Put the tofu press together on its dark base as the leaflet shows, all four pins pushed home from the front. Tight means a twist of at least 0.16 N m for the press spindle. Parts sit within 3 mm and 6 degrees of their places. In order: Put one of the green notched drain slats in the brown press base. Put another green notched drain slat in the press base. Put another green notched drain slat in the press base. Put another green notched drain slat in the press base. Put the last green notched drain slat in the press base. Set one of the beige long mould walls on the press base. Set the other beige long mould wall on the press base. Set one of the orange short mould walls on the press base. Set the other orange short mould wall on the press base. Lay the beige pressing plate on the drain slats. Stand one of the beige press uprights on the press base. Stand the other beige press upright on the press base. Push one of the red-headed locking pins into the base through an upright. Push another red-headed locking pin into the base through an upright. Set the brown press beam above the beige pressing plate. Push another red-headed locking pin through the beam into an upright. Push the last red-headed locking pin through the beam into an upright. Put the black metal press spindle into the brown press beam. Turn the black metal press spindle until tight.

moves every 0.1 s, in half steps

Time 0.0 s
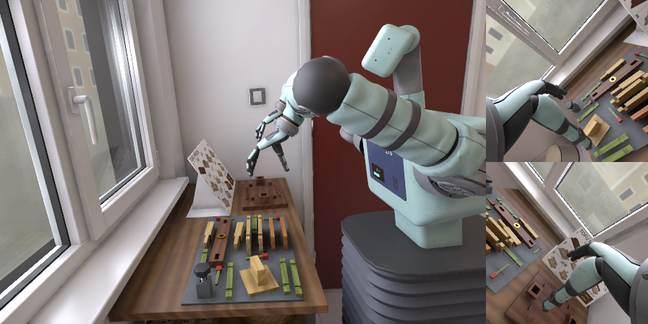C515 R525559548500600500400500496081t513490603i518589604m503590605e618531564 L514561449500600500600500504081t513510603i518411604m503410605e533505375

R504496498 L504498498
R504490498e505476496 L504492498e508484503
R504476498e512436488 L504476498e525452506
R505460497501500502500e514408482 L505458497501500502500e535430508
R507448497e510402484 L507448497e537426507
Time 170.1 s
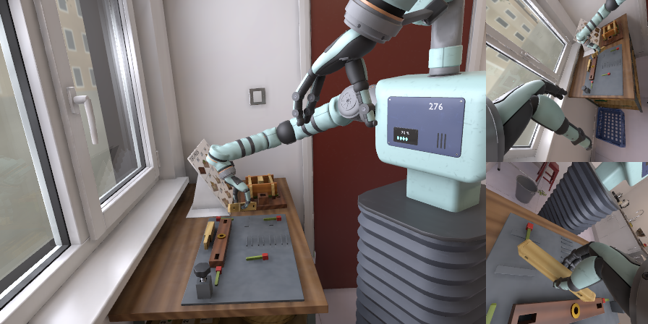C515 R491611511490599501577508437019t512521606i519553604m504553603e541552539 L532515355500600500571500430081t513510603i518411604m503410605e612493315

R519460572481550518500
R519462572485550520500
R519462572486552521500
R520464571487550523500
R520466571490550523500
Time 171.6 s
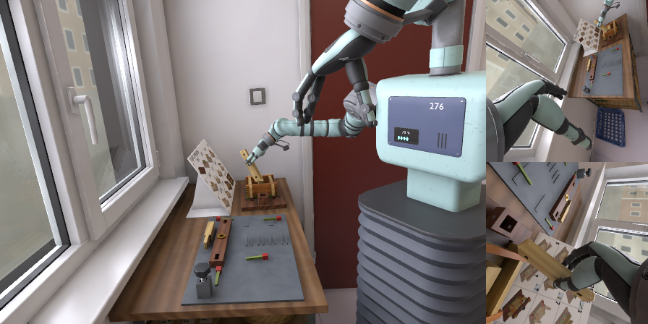C515 R503589574448569550438510422019t512521606i519553604m504553603e609555558 L532515355500600500571500430081t513510603i518411604m503410605e612493315

R516492572518552519500
R513494571521552517500e507560464
R512496572522552515500e489580450
R512498572523552513500e471586444
R509498572524552511500
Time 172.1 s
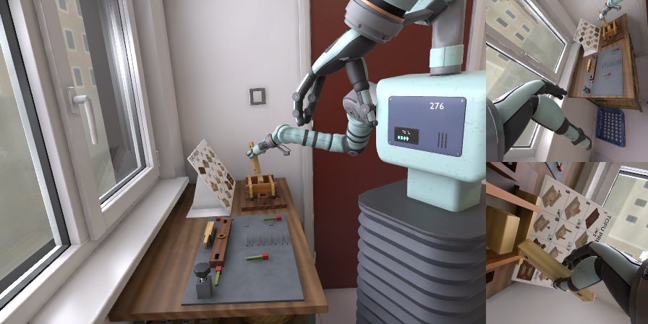C515 R508587596472549582408509463019t512521606i519553604m504553603e610571547 L532515355500600500571500430081t513510603i518411604m503410605e612493315

R509502572525552509500
R509512572527554504500
R508524568525552503500
R504536550523544500500
R501546530519536498500
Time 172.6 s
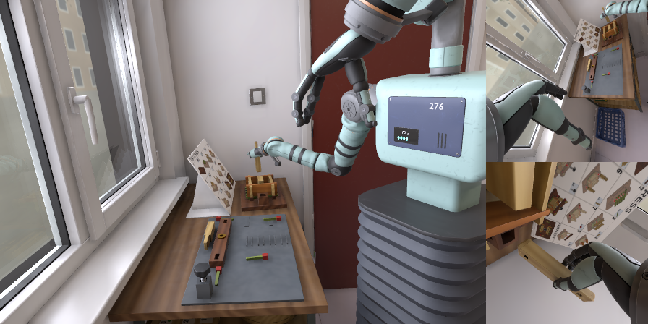C515 R511593615511528595401509509019t512521606i519553604m504553603e590587532 L531515355500600500571500430081t513510603i518411604m503410605e612493315

R499540511510520500500
R497528500
R499514498
R500504497
hold
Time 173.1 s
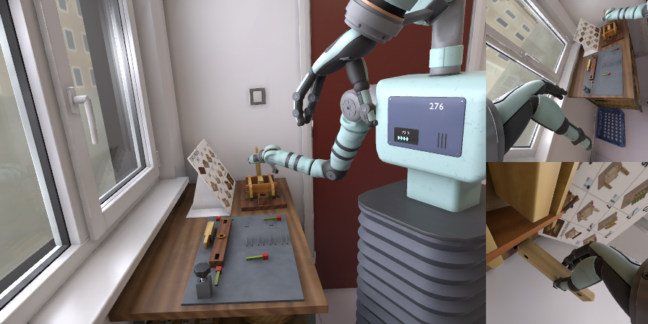C515 R511599616516526595401508515019t512521606i519553604m504553603e584590527 L532515355500600500571500430081t513510603i518411604m503410605e612493315

hold
hold
hold
hold
R502494499
hold
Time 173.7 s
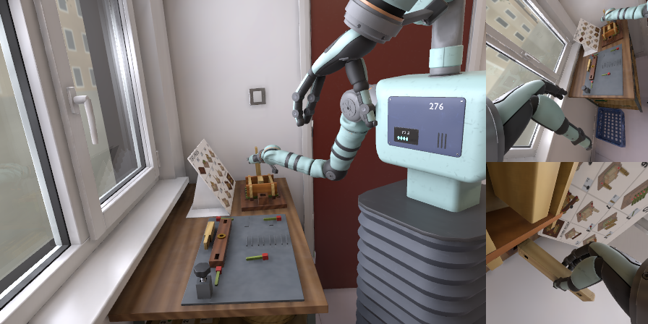C515 R511599616516526595401509515019t512521606i519553604m504553603e584590527 L532515355500600500571500430081t513510603i518411604m503410605e612493315

hold
hold
R503502498501502502500
R506510498501504504500
R504514499
R504514499
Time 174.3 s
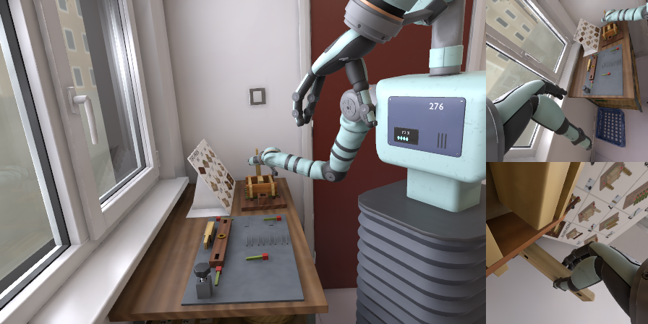C515 R511601616518526595402507516019t512521606i519553604m504553603e583591526 L532515355500600500571500430081t513510603i518411604m503410605e612493315

R504520499497500500500
R503524500493500501500
R503522500490500500500
R502520499487500500500
R502514499487500500500
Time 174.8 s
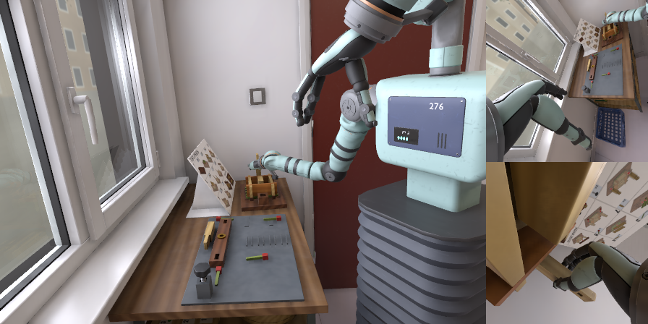C515 R511608616518533593402508516019t512521606i519553604m504553603e583591526 L532515355500600500571500430081t513510603i518411604m503410605e612493315

R503508500490500500500
R503502500494500499500
hold
hold
Rt497491499i500504499m500505499
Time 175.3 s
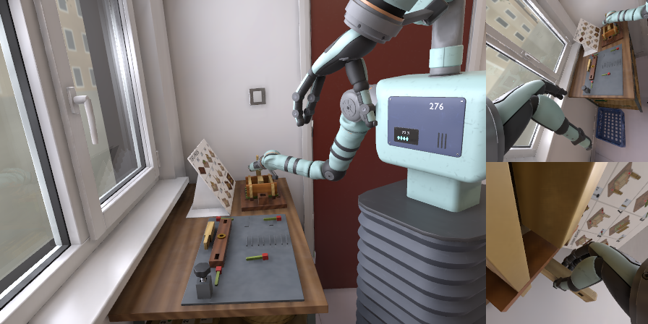C515 R511610616518537591402509516019t512521606i519553604m504552603e583590527 L532515355500600500571500430081t513510603i518411604m503410605e612493315

Rt497490499i499504499
Rt498489499i499505499m501505499
Rt498490499i500507501m500507501
Rt499497499i500505502m500504503
Rt499502499i500501501m499501502
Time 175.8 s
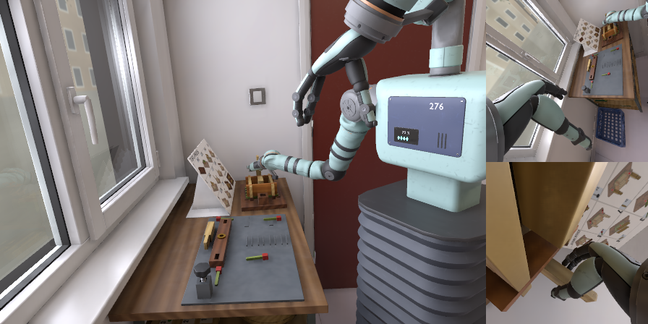C515 R511610616518537591402509516039t508510605i518561604m504561604e583590527 L532515355500600500571500430081t513510603i518411604m503410605e612493315

Rt500505499i500500501m499499502
Rt500505500
hold
Rt500502500
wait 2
R502478499
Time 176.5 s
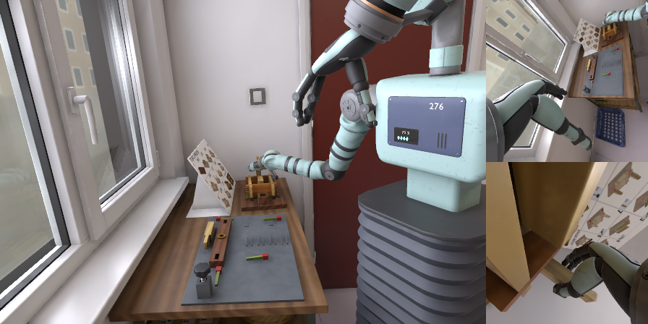C515 R511610616518537591402509516033t509515604i518561605m503560605e583590527 L532515355500600500571500430081t513510603i518411604m503410605e612493315

R502456499
R503432500
R502410496
R493402478498500501500
R484410454496500501500
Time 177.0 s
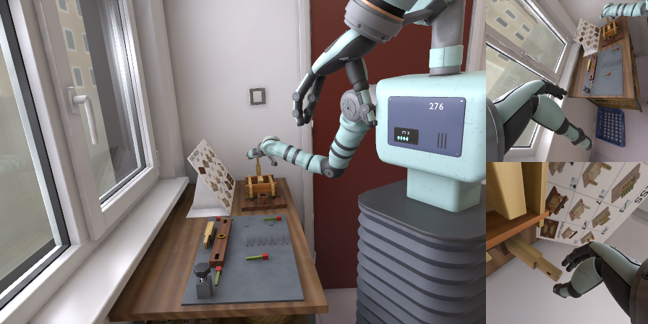C515 R510591613517538591402509515033t509515604i518561605m503560605e583588530 L532515355500600500571500430081t513510603i518411604m503410605e612493315

R470452424493500501500
R460498401490498500500
R457522394490498500500
R457532394491500502500
R457534394490500503500
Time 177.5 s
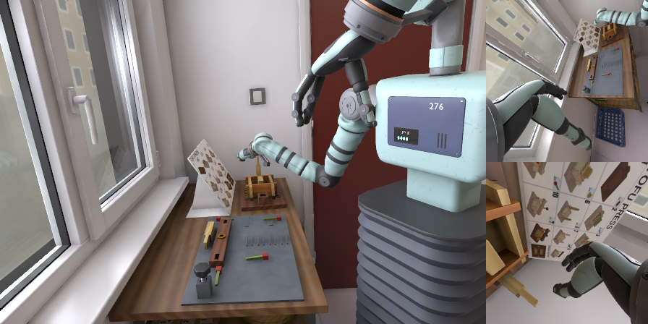C515 R499590588516545588401509513033t509515604i518561605m503560605e574594515 L531515355500600500571500430081t513510603i518411604m503410605e612493315

R457534394488498502500
R458536396490498500500
R458536396490498500500
R457534394488498502500
R457534394488498502500
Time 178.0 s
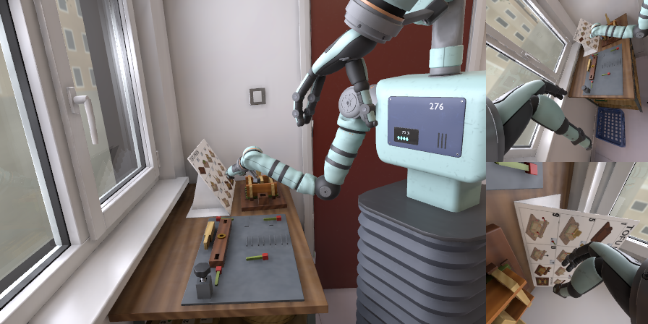C515 R486601558514554583401509511033t509515604i518561605m503560605e567596495 L532515355500600500571500430081t513510603i518411604m503410605e612493315

R458536396490498500500
R456534397490498500500
R456534397488498502500
R458534396488498502500
R458536396488498502500
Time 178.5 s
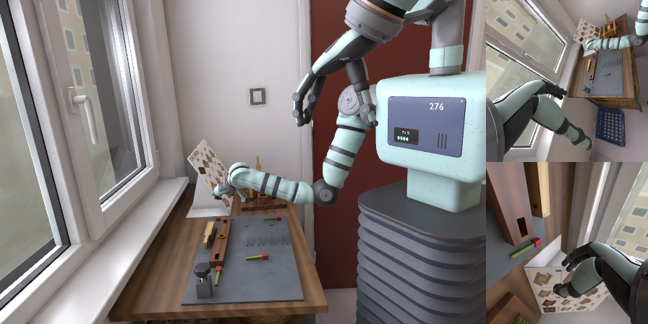C515 R473612528513562577401510509033t509515604i518561605m503560605e561594479 L532515355500600500571500430081t513510603i518411604m503410605e612493315

R456534397490498500500
R458532398490498500500
R460532404488496502500
R469526425491498502500
R479518445494498502500
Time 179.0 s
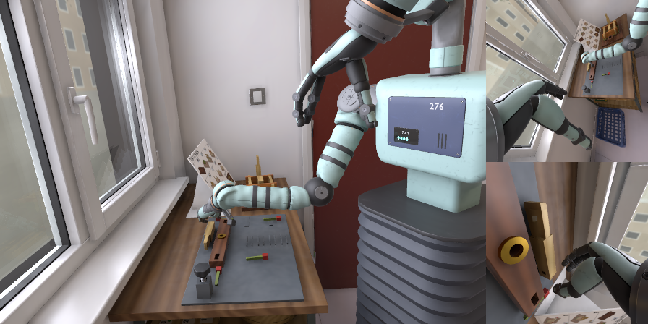C515 R462622501511569572401510506033t509515604i518561605m503560605e553588469 L532515355500600500571500430081t513510603i518411604m503410605e612493315

R487516464496498501500
R493514482
R498506494
hold
hold
hold
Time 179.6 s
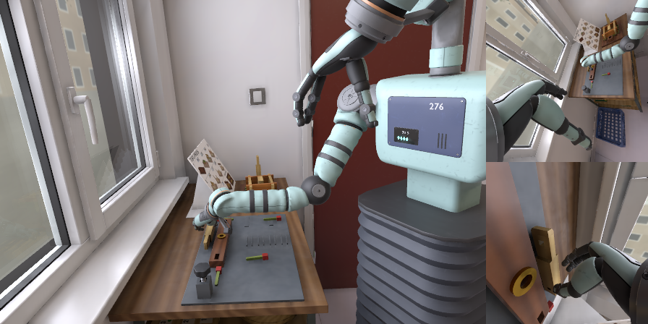C515 R459625496510570571401509505033t509515604i518561605m503560605e551586468 L532515355500600500571500430081t513510603i518411604m503410605e612493315

hold
R502498503
hold
R501498504
hold
hold
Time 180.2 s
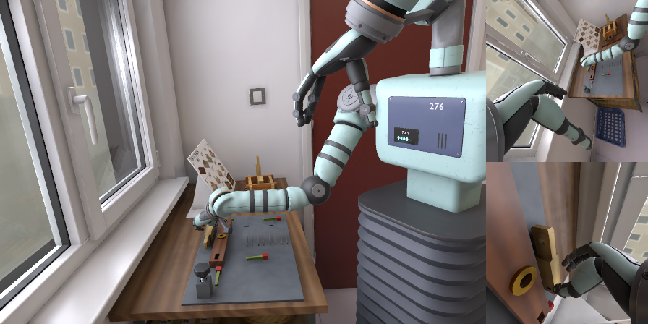C515 R459626496510570571401509505033t509515604i518561605m503560605e551586468 L532515355500600500571500430081t513510603i518411604m503410605e612493315

R503496500
Rt504503500m500501500
hold
hold
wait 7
R500512503
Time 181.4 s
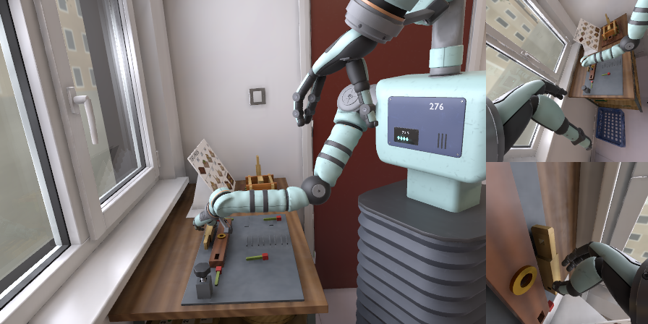C515 R459626496510570571401509505031t512517604i518561605m503561605e551586468 L532515355500600500571500430081t513510603i518411604m503410605e612493315

R499524506
R501524504498502501500
R500518503
R500508503
hold
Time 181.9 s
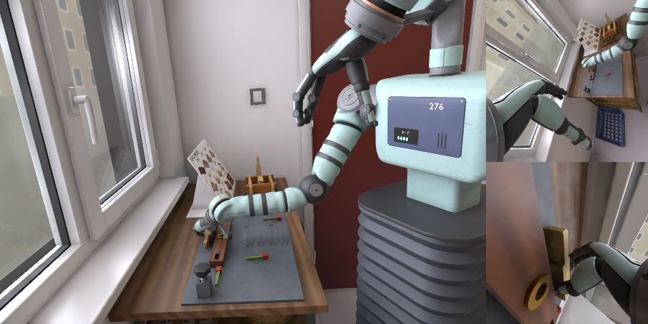C515 R459632497511570570401509506031t512517604i518561605m503561605e550586470 L532515355500600500571500430081t513510603i518411604m503410605e612493315

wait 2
Rt500508501i500496501m500495501
Rt499510500i501492499m500491497
Rt500511499i500491498m500491496
Rt501514497i500490497m500491496
Rt500516497i499491497m500491496
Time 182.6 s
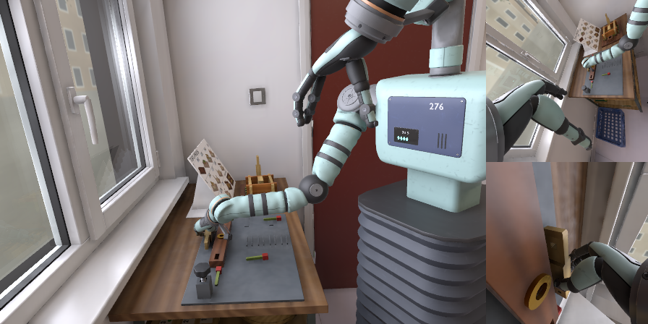C515 R459632497511570570401509506020t512522605i519555604m503555603e550586470 L532515355500600500571500430081t513510603i518411604m503410605e612493315

Ri499491497
Ri499491497m501492496
Rt500516496i500491497
hold
hold
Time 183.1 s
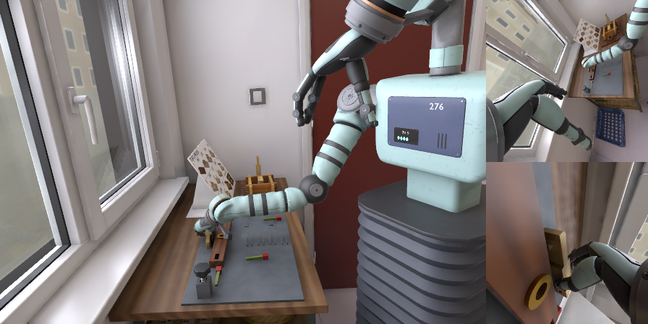C515 R459631497511570570401509506019t511522606i519554604m503554603e550586470 L532515355500600500571500430081t513510603i518411604m503410605e612493315

R500484487
R500468474
R512452470
R533440474497500500500e530512484
R564436500492500499500e554534510
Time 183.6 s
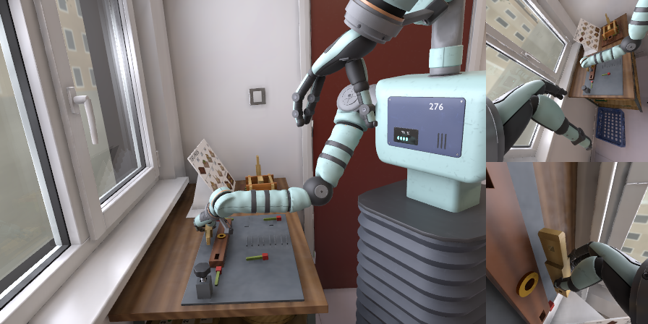C515 R462622491510571570401509506019t511522606i519554604m504554603e554587466 L531515355500600500571500430081t513510603i518411604m503410605e612493315

R590440526487500500500e572546532
R602448539482500499500e575544545
R606452546476500499500e571536554
R604452550470500498500e560528557
R600454556465500497500e550520557
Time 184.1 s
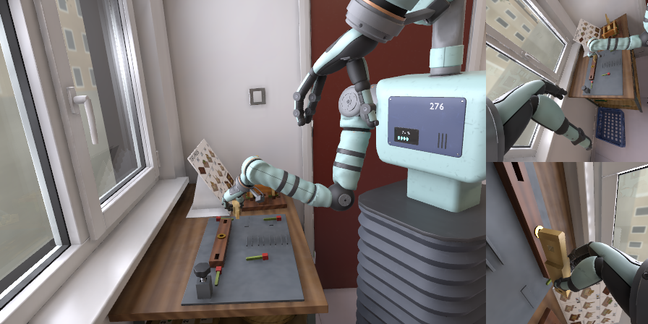C515 R489608500509584553400509503019t511522606i519554604m504554603e574598478 L532515355500600500571500430081t513510603i518411604m503410605e612493315

R596458567459500497500e540514557
R589460577453500496500e524508560
R577468590448500495500e507502566
R561476602445500495500e497496587
R541486606445500495500e502486616
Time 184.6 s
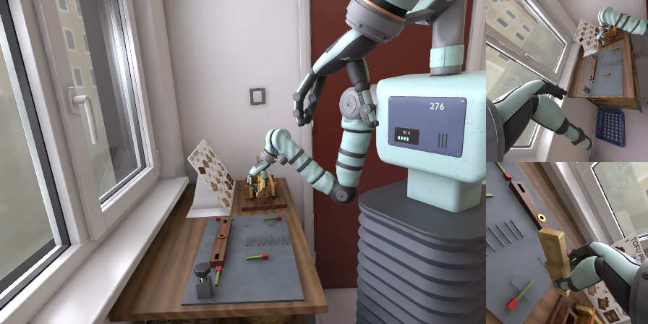C515 R511600520511599511401511497019t511522606i519554604m504554603e580599497 L532515355500600500571500430081t513510603i518411604m503410605e612493315

R522496605445498495500e506476623
R508500601445498495500e499468608
R502504596445500495500e491462594
R498508588445500495500e485456584
R498508581446500497500e479452576
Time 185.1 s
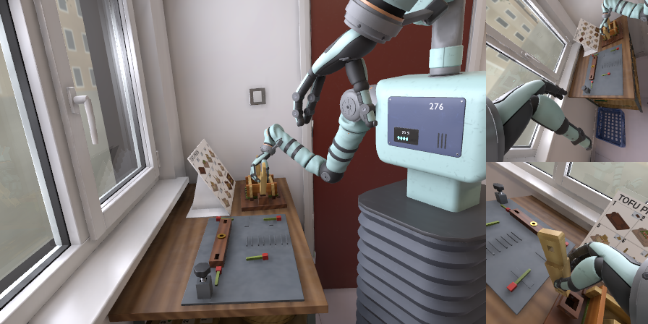C515 R514601546516590459401513489019t511522606i519554604m504554603e579590527 L532515355500600500571500430081t513510603i518411604m503410605e612494315

R499508572451500496500e473450565
R499508560458500495500
R498510540473500498500
R500510523487500500500
R502504509494500499500
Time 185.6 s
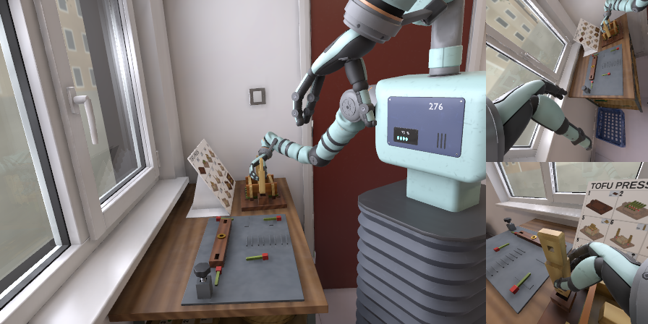C515 R513604560519570431402511484019t511522606i519554604m504554603e573578540 L531515355500600500571500430081t513510603i518411604m503410605e612494315

hold
hold
hold
hold
hold
R503496498
